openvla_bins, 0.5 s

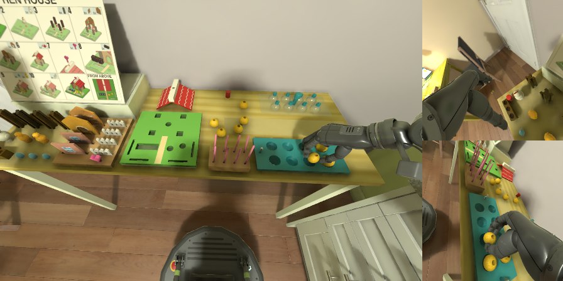R 311 47 452, 0 58 82, -78 -51 36, 25, tips 14 27 124, 24 66 126, 7 67 126, -10 41 61, -21 40 55. L -712 -57 393, 0 57 82, 99 8 -6, 96, tips 15 12 123, 21 -106 124, 4 -106 125, -13 -107 122, -28 -104 102. Base. Camera 1243, 0 -58 -82

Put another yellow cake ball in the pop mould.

128 135 137 128 128 128 66 128 125 128 128 130 128 128 131 128 128 128 128 128 128 128 128 128 128 128 128 128 255 128 128 128 128 128 128 128 128 128 128 128 128 128 128 128 128 128 128
